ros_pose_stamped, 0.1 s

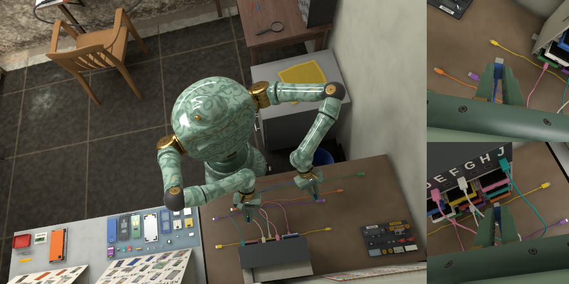R 511 -98 227, 54 -34 -77, -53 -85 1, 11. L 569 201 194, 65 -5 -76, -8 -100 -1, 14. Base. Camera 727 -106 1577, -41 3 -91, 48 86 -18
right_pose: {position: {x: 0.5106, y: -0.0984, z: 0.2268}, orientation: {x: 0.904, y: -0.258, z: 0.325, w: 0.096}}
right_gripper: {position: 0.0108}
left_pose: {position: {x: 0.5694, y: 0.2015, z: 0.1941}, orientation: {x: 0.938, y: -0.039, z: 0.345, w: 0.010}}
left_gripper: {position: 0.0138}
base: {forward: 0.0000, left: 0.0000, turn_left: 0.000}

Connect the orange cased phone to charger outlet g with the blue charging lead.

right_pose: {position: {x: 0.5355, y: -0.1132, z: 0.2133}, orientation: {x: 0.920, y: -0.195, z: 0.334, w: 0.070}}
right_gripper: {position: 0.0000}
left_pose: {position: {x: 0.5723, y: 0.1695, z: 0.2069}, orientation: {x: 0.932, y: -0.109, z: 0.344, w: 0.036}}
left_gripper: {position: 0.0000}
